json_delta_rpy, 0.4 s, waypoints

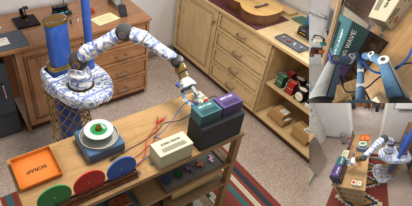R 683 312 184, 80 -18 -57, -55 13 -82, 7, tips 0 -12 145, 10 6 145, -10 6 145. Base. Camera 1575 -841 1385, -55 53 -64, 66 75 5

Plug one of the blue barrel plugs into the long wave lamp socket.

{"arm": {"position": {"x": 3.5, "y": -0.2, "z": -1.3}, "rotation": {"roll": 0.1, "pitch": 0.2, "yaw": -0.1}, "grip": 0.14, "thumb": {"thumb_x": -1.0, "thumb_y": 6.5, "thumb_z": -3.1}, "index": {"index_x": -32.5, "index_y": -10.0, "index_z": -24.5}, "middle": {"middle_x": 36.0, "middle_y": -11.0, "middle_z": -30.0}}, "base": {"forward": -0.1, "left": -0.5, "turn_left": 0.0}}
